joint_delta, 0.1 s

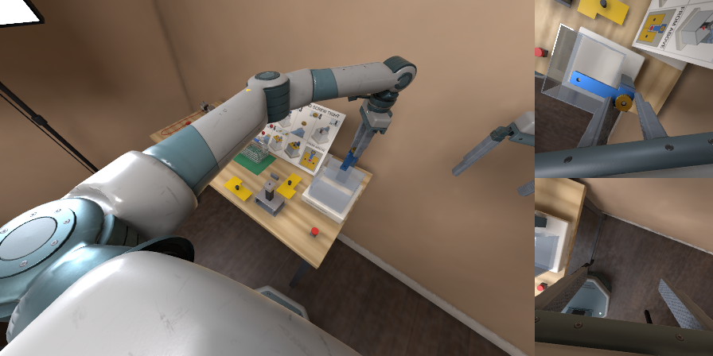R joints 82 45 -61 90 -96 113 -137, 648 -337 315, 0 0 -100, 0 -100 0, 128. L joints 88 4 -83 59 85 -95 167, 724 -20 225, -1 0 -100, 93 37 0, 39. Torso joints 738. Base. Head 28 51. Camera 125 34 677, 55 30 -78, 47 -88 0

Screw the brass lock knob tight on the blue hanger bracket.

L499504502506500503501461 B500500500
